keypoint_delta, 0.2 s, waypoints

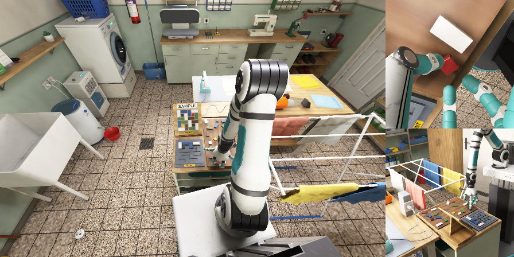R 169 839 408, 0 100 0, -43 0 -90, 35, tips 0 -25 146, 112 -36 129, 14 21 146, -15 21 147, -113 -37 129. Base. Camera 885, 0 78 63, 100 0 0

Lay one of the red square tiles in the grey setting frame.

R500504500503500504499500496t500500500i500499500m501500500r500500500l500500500 B500500500
